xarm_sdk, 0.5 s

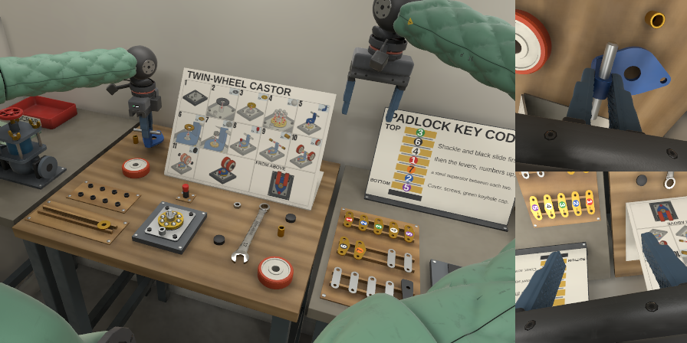R 746 -440 309, 1 6 -100, 10 99 6, 80. L 993 120 73, 0 0 -100, 100 -8 0, 16. Base. Camera -45 -251 665, 83 3 -56, 8 -100 6
right.set_servo_cartesian([746.4, -440.0, 308.8, 176.8, 0.2, 174.5])
right.set_gripper_position(622)
left.set_servo_cartesian([993.5, 120.3, 73.0, -179.9, -0.1, 85.7])
left.set_gripper_position(121)
base.move(0.0, 0.0, 0.0)

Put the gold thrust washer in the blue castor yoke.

right.set_servo_cartesian([725.6, -324.3, 228.3, 156.3, -11.7, 142.5])
right.set_gripper_position(138)
left.set_servo_cartesian([921.9, 81.0, 124.4, -179.9, -0.1, 135.6])
left.set_gripper_position(67)
